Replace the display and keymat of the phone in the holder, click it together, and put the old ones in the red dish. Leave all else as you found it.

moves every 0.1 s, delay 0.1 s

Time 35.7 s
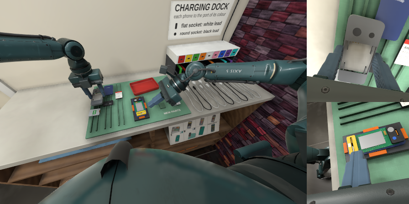C548 R496588321424562482477500597000e609540308 L431592340501600499596499528049e399515276 E485547

R473501512497505515500 L495516502501500500511
R479504508498504511500 L500510500
R486506506499502507500 L501503500
R493505503499501504500
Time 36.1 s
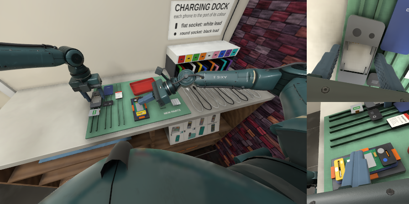C548 R485589326413546485483500598000e604548311 L428598341501600500596499528060e398519277 E485547

hold
hold
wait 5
L500501499
hold
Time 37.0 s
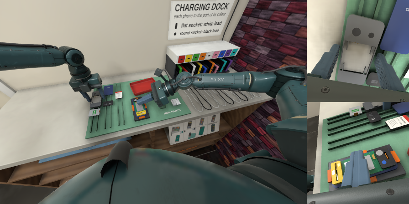C548 R484590326412544485483501599000e603550312 L428598341501600500596499528060e398519277 E485547

hold
hold
R500504500 L502486499
R501509500 L508475495
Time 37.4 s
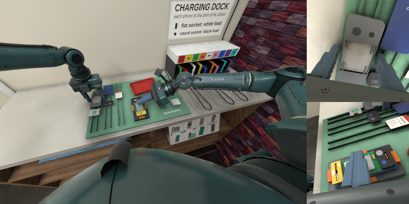C548 R484590326412544485483501599000e603550312 L428598340501600500596499528060e398519277 E485547

R501510500 L522480487e504483496
R501508500500499499500 L536492478499499500492
R502509499500499498500 L543498474
R503513498499500497500 L544500474500499500500
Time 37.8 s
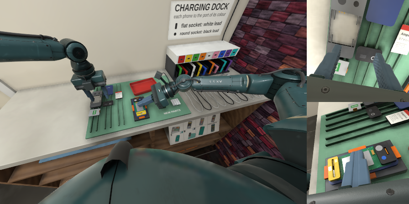C548 R484593326412544484483500598000e603552312 L440590334501600500596500529052e399513275 E485547

R504517498498500495500 L544501475e516488506
R505521497498500494500 L544500475
R504522497 L544501474499499500500
L544501476
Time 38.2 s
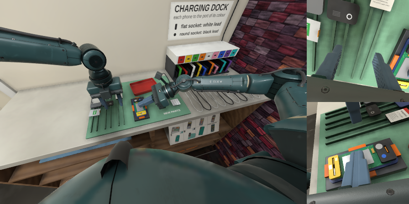C548 R485594327412546485483501599000e603552312 L457591324500600500596500530052e406508278 E485547

L545501481e529492511
L546501488e534494513
L543502498e535499514
L537504507
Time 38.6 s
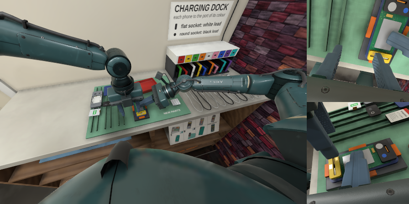C548 R485593327412545485483500599000e603552312 L477591316500600500595500530052e418505283 E485547

L522509508
L507512504
L500509502
hold
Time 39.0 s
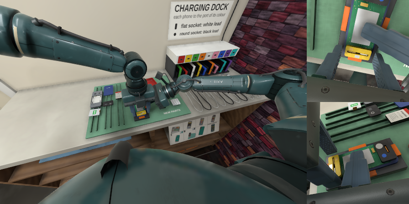C548 R485593327412545485483500599000e604552312 L487593318500600500595500531052e427507288 E485547

hold
L499500501499500500460
L499500501499500500460
L500501502500500500460
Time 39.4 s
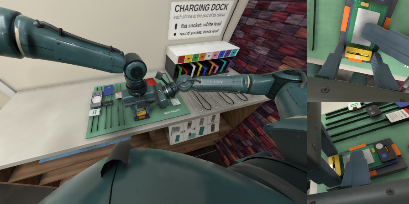C548 R485593327412545485483500599000e604552312 L487594317500600500595500531043e427508288 E485547

L499501502500500500490
L499501502500500500490
L499502502500500500490
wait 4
L499495502
L499488502
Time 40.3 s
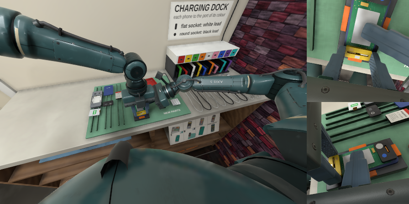C548 R485593327412545485483500599000e604552312 L487594318500600500595500531041e427508288 E485547

L499482502
L500485501
L500493502
hold
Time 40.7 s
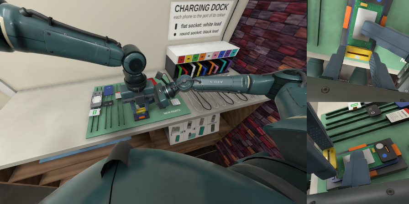C548 R485593327412545485483500599000e604552312 L487588318500600500595500530041e426505286 E485547

hold
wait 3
L500502502
L500502503
hold
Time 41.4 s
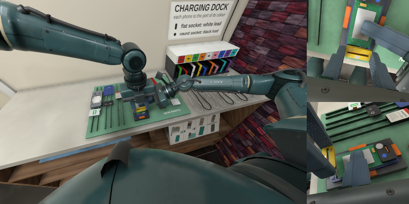C548 R485593327412545485483500599000e604552312 L487588318500600500595500531041e426505286 E485547

hold
hold
L485501497
L470502493e475494488
L460504488e467494483
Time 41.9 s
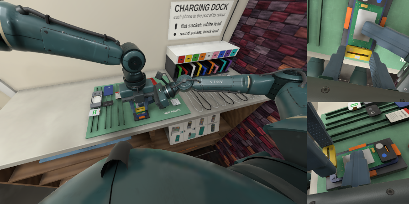C548 R485593327412545485483500599000e604552312 L487588318500600500595500530041e424505286 E485547

L459507484499501500500e465498482
L467515485499502500500e472503487
L478521490e484507494
R503522498 L489521495e494509501
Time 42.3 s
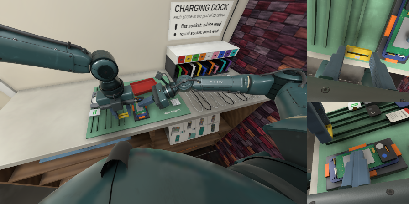C548 R485593327412545485483500599000e604552312 L470590311501600500596499530041e410504279 E485547

L496517499499500500511e500507504
L499510501
hold
hold
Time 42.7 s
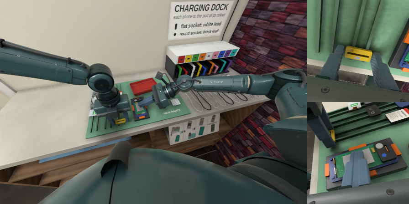C548 R485593327412545485483500599000e604552312 L466598309500600499596500529051e408507279 E485547

hold
hold
L501487507
L502475514
L503481531
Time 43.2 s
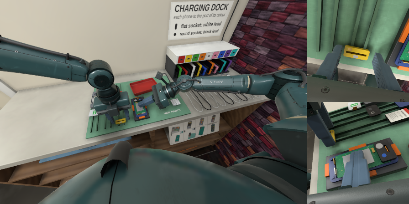C548 R485593327412545485483500599000e604552312 L466594310500600499596500529052e408506279 E485547

L505494548500499500500
L510501555e526513521
L515502552501499501500
L527502539501499501500
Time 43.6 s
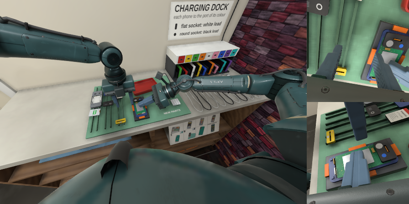C548 R485593327412545485483500599000e604552312 L469590330500600499595500530052e415509284 E485547

L535504524
L526510512
L510515506
L501511503
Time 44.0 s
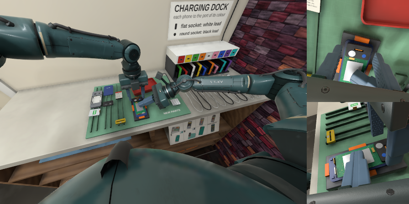C548 R485593327412545485483500599000e604552312 L480593339499600500595501531052e428515291 E485547

hold
L500502501
hold
hold
L500501501500500499460
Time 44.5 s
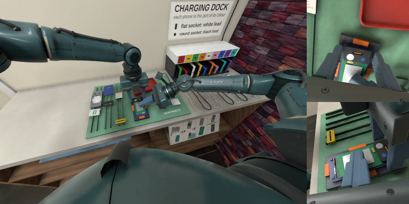C548 R485593327412545485483500599000e604552312 L481594339499600500595500531052e429516292 E485547

L500501501500500499460
L499501501499500500460
L500502501499500500460
L500502501500500500490
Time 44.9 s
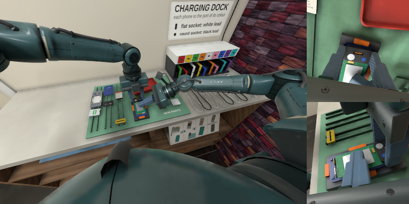C548 R485593327412545485483500599000e604552312 L480594339500600500595500531041e428516292 E485547

L500502501500500500490
L500502501499500500490
hold
hold
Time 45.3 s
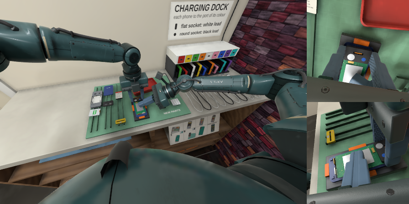C548 R485593327412545485483500599000e604552312 L480594339500600500595500531041e428516292 E485547

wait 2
L500495502
L500488502e502491497
L500485501
L500488502
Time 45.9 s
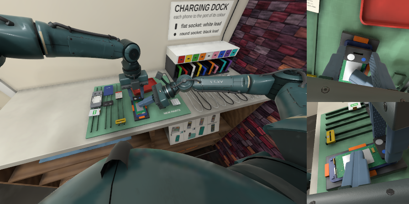C548 R485593327412545485483500599000e604552312 L481591339500600500595500531041e428514291 E485547

L499494502
L499498502
hold
hold
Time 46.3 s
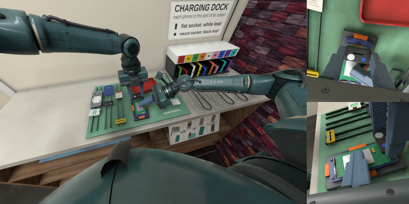C548 R485593327412545485483500599000e604552312 L481588339500600500595500531041e428513290 E485547

R500516499499499496500 L484502496
R499509499499499498500 L467502489
R497503499499500499500e497495503 L458503479500500500500e461490481
R497497500500500499500e497493503 L457503469e459487475
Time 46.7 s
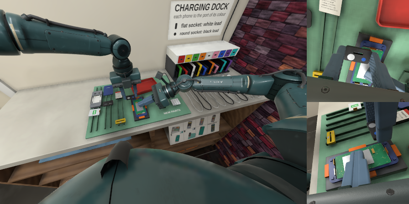C548 R485593326411544484483501599000e604553311 L471588335500600500595500531041e422511287 E485547

R498492501501499499500e498494503 L460503462500501500500e459489472
R499489502501498500500e498495502 L464506460e462493472
L471512465
R500499501500499499540 L478518473499501501500
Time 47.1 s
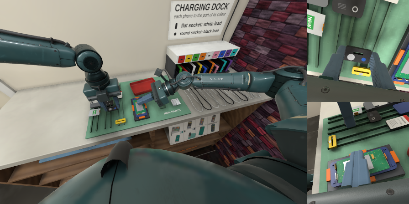C548 R484590327412544483481500598000e603551312 L455591318501600501596499530041e404507275 E485547

R500501500500500499540 L488520485
R500501500500500500540 L496518495500500500511
R500501500500500500540 L500511500
R500501501500500500540 L500504500500500500500
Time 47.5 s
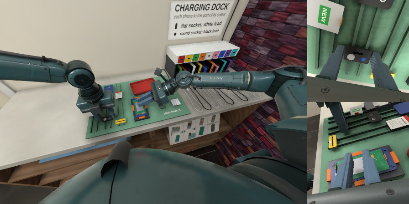C548 R484590327412544483481500598017e603550312 L451598312500600500596500529045e398509272 E485547

R500500500500500500540
R500500500500500500540
R500501500500500500540
R500501500500500500540
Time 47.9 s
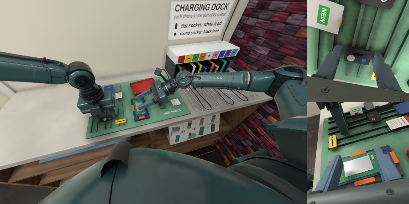C548 R484590327412544483481500598057e603550312 L451599312500600500596500529052e398510272 E485547

R500500500500500500539
R500500500
hold
hold
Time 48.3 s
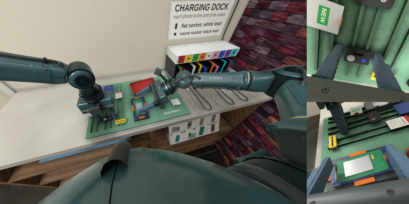C548 R484590327412544483481500598093e603550312 L451598312500600500596500529052e398510272 E485547

R500501500
R500502500 L501500499
hold
hold
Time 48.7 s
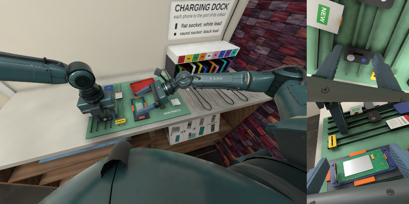C548 R484590327412544483481500598101e603550312 L451598312500600500596500529052e398510272 E485547

hold
R500506500 L503486502
R500512500 L510473506e508487498
R501512500 L526479514e523489512
R501510500 L542493522499499500497e536498527
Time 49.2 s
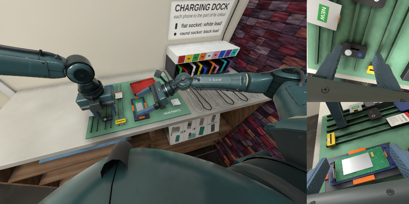C548 R484593327412544483481500598101e603552312 L453592314500600501596499529052e399507271 E485547

R502510500499500498500 L550500525e544504532
R503514499499500496500 L550501524500499500500
R504519498499500495500 L547503520
R505523497499500495500 L542507516
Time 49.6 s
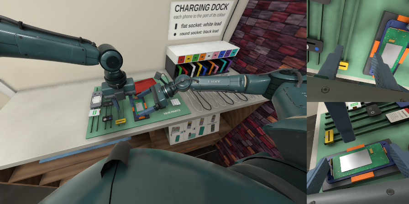C548 R484594327412545483481501598101e602553312 L472590324500600500595500530049e417508284 E485547

R505524497 L526512509
R504524497499499494500 L508516504
L500511502
hold
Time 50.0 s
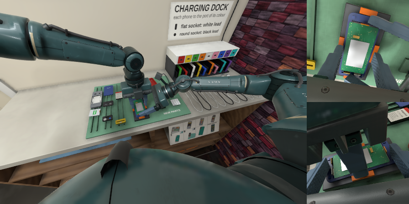C548 R485594327412545483482501598101e603553312 L484595328500600500595500530049e427513290 E485547

L499501501
hold
hold
L499501502499500500460
L499501502499500500460
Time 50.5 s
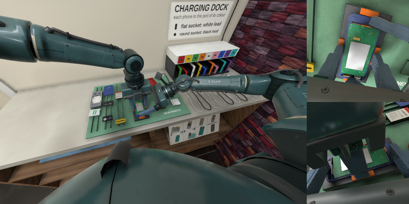C548 R485594327412544483481501598101e603553312 L484595328500600500595500530049e427513290 E485547

L500501501500500500460
L500501501500500500490
L500501501500500500490e502497499
L500501501500500500490e502497499
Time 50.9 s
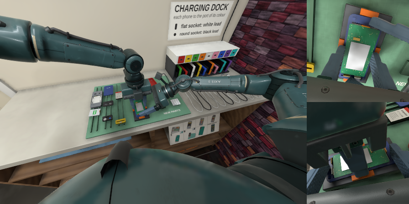C548 R485594327412544483481501598101e603553312 L484595328500600500595500530043e427513290 E485547

Le500498499
hold
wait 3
L500494501
L500488501
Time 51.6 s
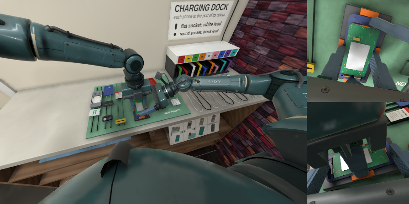C548 R485594327412544483481501598101e603553312 L484595328500600500595500530043e427512290 E485547

L500482501
L499484501
L500493502
hold
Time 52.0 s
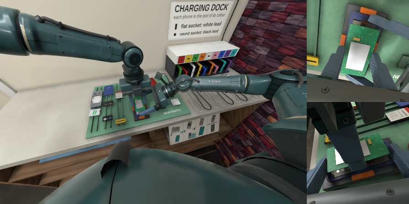C548 R485594328412545483482501598101e603553312 L484590328500600500595500530043e427510289 E485547

hold
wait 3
L499502503
L499502504
L500502503
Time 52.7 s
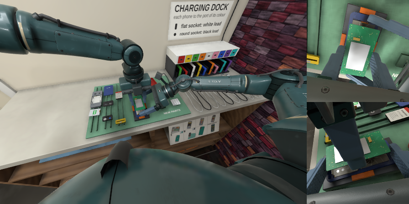C548 R485594327412545483482501598101e603553312 L484589329500600500595500530043e427509289 E485547

hold
hold
R501517498499499496500 L485501497
R499510499500499498500 L470501493e475494489
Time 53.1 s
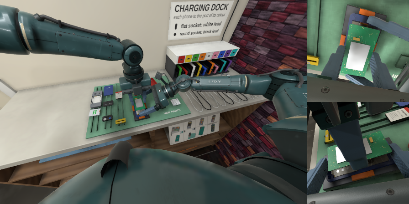C548 R485594327412545483482501598101e603553312 L484589329500600500595500530043e427510289 E485547

R498504498500500499500 L459502492e467494484
R497498498501500499508 L456505491499501500500e465498483
R498492499501500499500 L465513493499502500500e472505489
R499487500 L477521496e484508496
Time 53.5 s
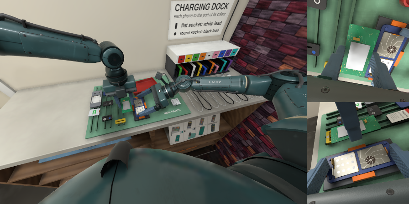C548 R484594326411543483481501598101e603553312 L470590325500600500595500530043e413508282 E485547

R501491500 L489522498500501500500
R500498501500500500460 L497517499500500500511
R499500505500503500460 L500509499
R498500509500505500460
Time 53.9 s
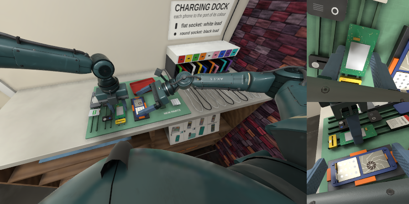C548 R484590326412544483481500598108e603551312 L462597323501600500596500528043e409512281 E485547

R498500506500503500460
R499501502500501500460
R500501501500501500460
R500501500500500500460
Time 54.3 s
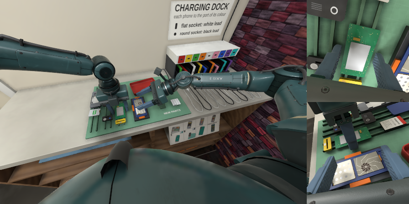C548 R483590329411544487486500599074e603550312 L462599323500600499596500529054e409512282 E485547

R500501500500500500460
R500501500500500500460
R500500500500500500460
R500500500500500500466
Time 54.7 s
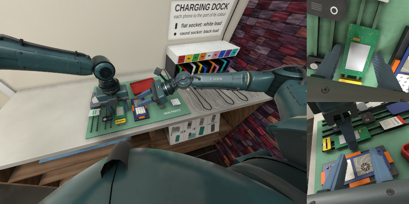C548 R483590329411544487486500599034e603550312 L462599323500600499596500529054e409512282 E485547

hold
L500500499
hold
L500500499
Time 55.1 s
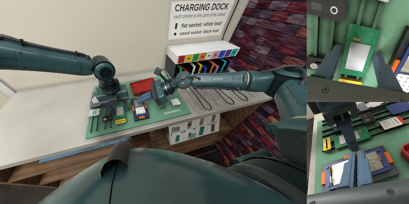C548 R483590329411544487486500599002e603550312 L462599323500600499596500529054e409512282 E485547

hold
L500500500
R500503500 L500494500
R500508500 L501481500500501500500
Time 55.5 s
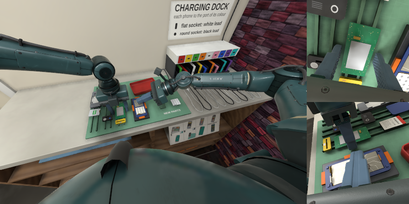C548 R483590329411544487486500599000e603550312 L462599323500600499596500529054e409512281 E485547

R500511500 L504475499500507500500
R501511500500500499500 L509480497500519500500
R502509500 L513489496500529500460e505498502
R502510499499500498500 L516496495500534500460e506501504
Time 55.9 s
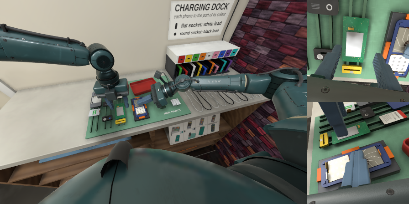C548 R483594329411544487486500599000e602552312 L464590322500600500599500515054e409509280 E485547

R503514498498500496500 L517500495501535500460e507504506
R504518498498500495500 L516501495500535500468e506506506
R504520497 L515501495500535500500e506506506
R504521497 L515501496500535500500e506506506
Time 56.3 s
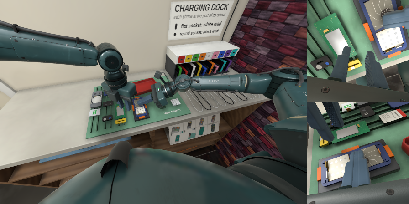C548 R484594330411545488487500599000e602552313 L472589320500600500591500458021e412510283 E485547

R503521497498499495500 L515501496500535500500e506506506
R502521498 L516501497500535500500e507506506
L518501497500534500500e510506507
L523500499500531499500e515506509
